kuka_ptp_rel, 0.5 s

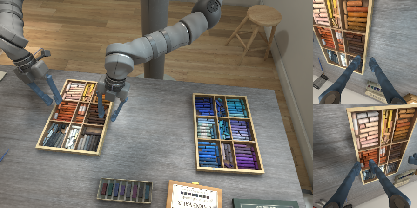R joints 46 55 -53 87 97 -80 46, 599 -349 68, 26 25 -93, -4 97 25, 27. L joints 65 -1 -75 57 80 -79 75, 646 -123 69, 25 -27 -93, 10 96 -25, 29. Camera 999 75 720, -54 -3 -84, -8 100 2

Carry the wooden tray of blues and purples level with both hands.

R: PTP_REL {A1 2.68, A2 -8.74, A3 -3.82, A4 6.55, A5 -8.74, A6 -1.73, A7 14.71}
L: PTP_REL {A1 -1.51, A2 16.24, A3 3.11, A4 14.22, A5 4.62, A6 -3.37, A7 -1.90}
